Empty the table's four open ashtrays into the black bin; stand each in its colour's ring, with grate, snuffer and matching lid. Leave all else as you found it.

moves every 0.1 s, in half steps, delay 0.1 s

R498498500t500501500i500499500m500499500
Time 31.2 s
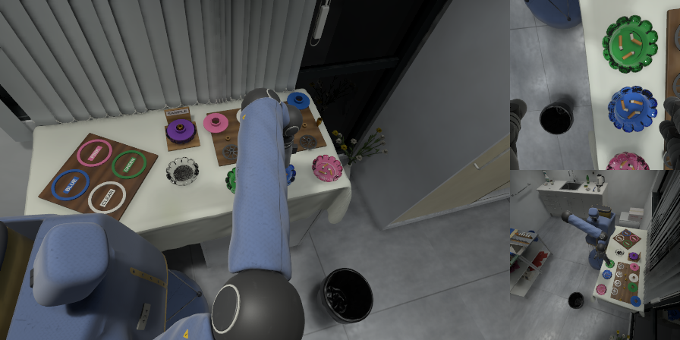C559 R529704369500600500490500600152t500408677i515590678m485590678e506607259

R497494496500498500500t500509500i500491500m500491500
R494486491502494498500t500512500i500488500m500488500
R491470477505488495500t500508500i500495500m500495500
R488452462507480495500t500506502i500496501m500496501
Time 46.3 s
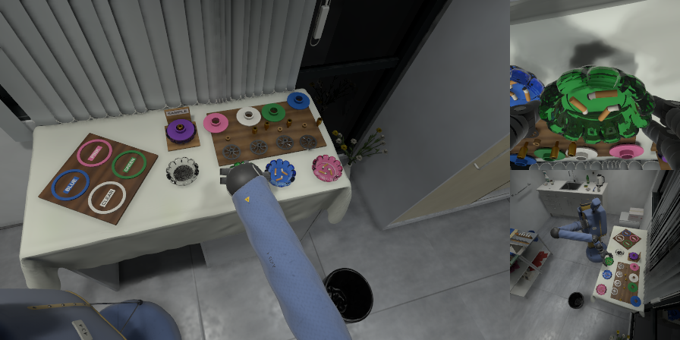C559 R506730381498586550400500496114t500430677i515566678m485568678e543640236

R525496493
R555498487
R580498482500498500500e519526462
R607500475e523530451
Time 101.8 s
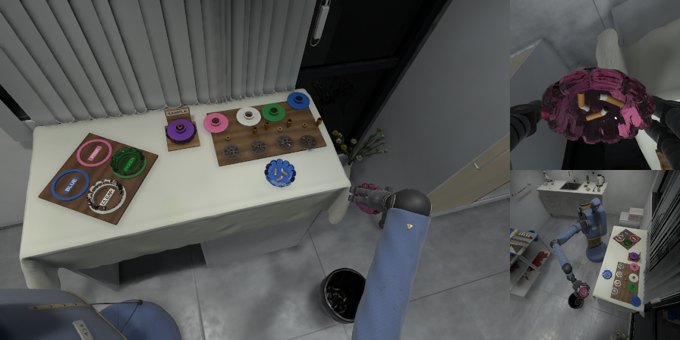C559 R628742360515587547403502526114t500432678i515566678m485571679e560677226

R548590415496502489500e517552440
R535602422494496489500e513554440
R528608425494492489500e509552445
R524612428493490487500e506548446
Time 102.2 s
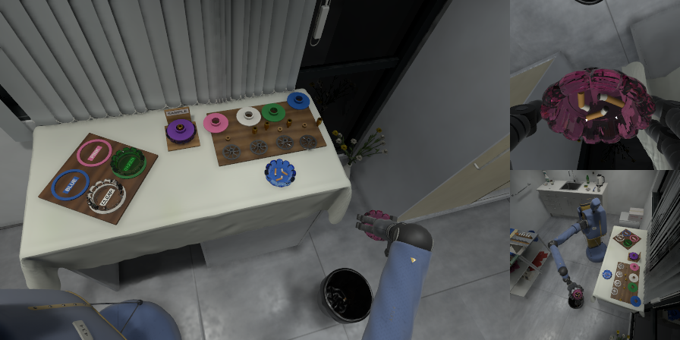C559 R637764343521587544403511524114t500432678i515566678m485571679e562687212

R524612428493490487500
R522610428494490489500
R524612428494490489500
R524614426493490487500e500544459
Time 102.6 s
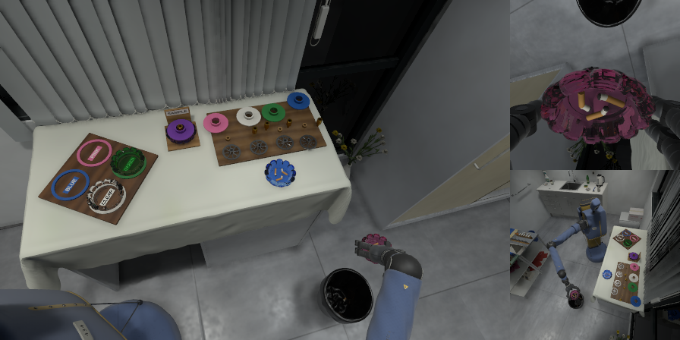C559 R643789328525588541403520516114t500432678i515566678m485571679e563697201

R524612428493490487500
R524612428493490487500
R523614432494490489500
R524620436492492489500e502542500
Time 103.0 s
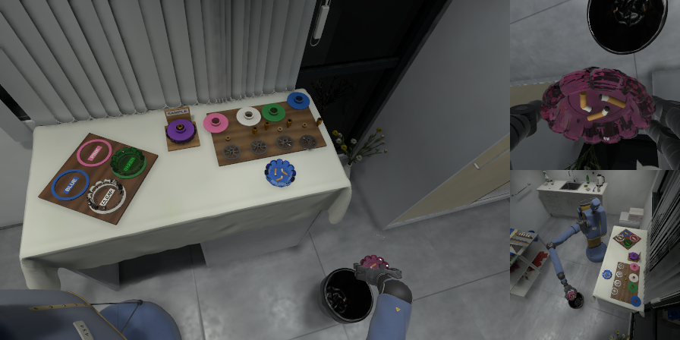C559 R649815313529587539405529507114t500432678i515566678m485571679e562706194

R524620446489494488500
R524622455487496488500
R523626461485498489500
R523628471484498489500e505554568
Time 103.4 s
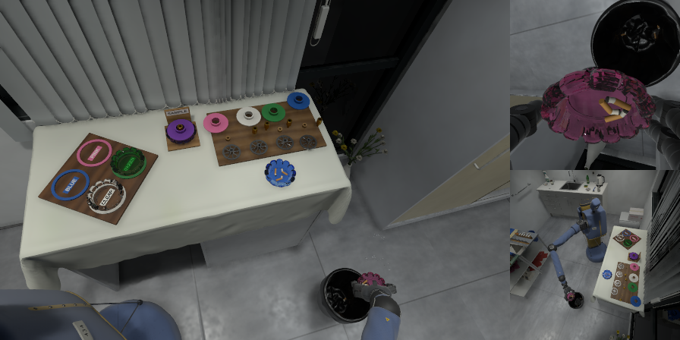C559 R654842302534588532407536501114t500432678i515566678m485571679e563715199

R522630479482500489500e503558587
R522630486482500489500e502572602
R520626488479500488500
R515610495474496483500e487590596
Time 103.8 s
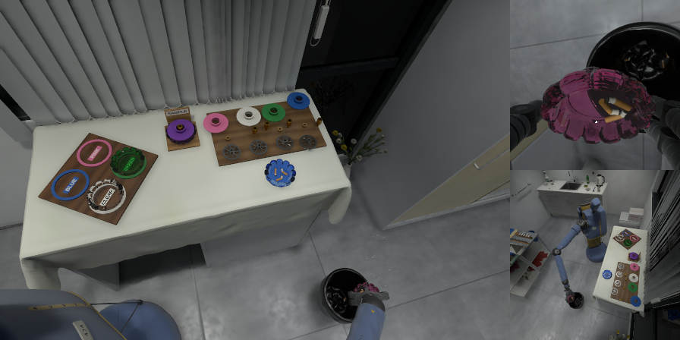C559 R660871298540589520409542494115t500432678i515566678m485571679e563727216

R507586503469488476500e485586587
R498556511461476467500e484570573
R491530516455466460500e486550564
R486512521453462456500e485538556
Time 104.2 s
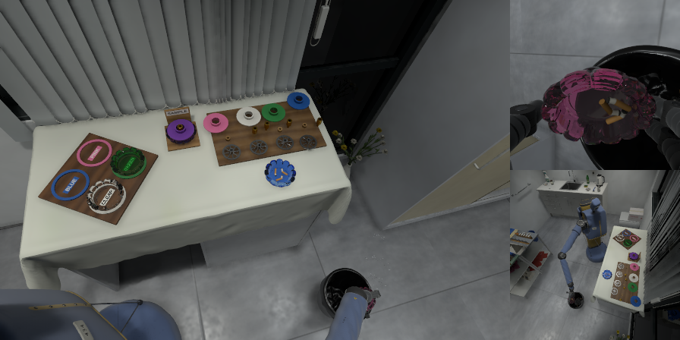C559 R661885299556582505423555468115t500432678i515567678m485572679e561740230

R484508522451460457500e483546550
R484510522451460457500e481552547
R484510520452462454500e480558541
R477504519457468447500e476566535
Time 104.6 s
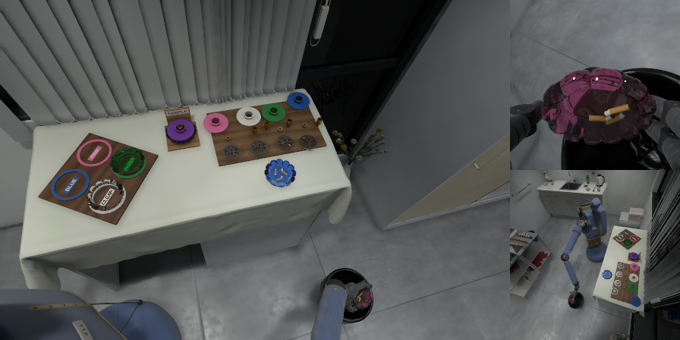C559 R659888303578562499455555429115t500432678i515567678m485572679e558748237

R474496515462476442500e472574534
R470490514469486439500e463582550
R467484511479494435500e452588569
R464480511484496432500
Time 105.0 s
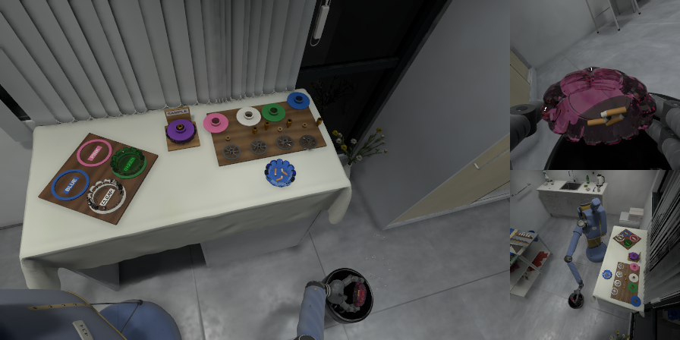C559 R654887305597525498486548413115t500432678i515567678m485572679e552761246

R465478511486498431500
R467480511487498435500
R471482508489500443500
R479484506492500459500
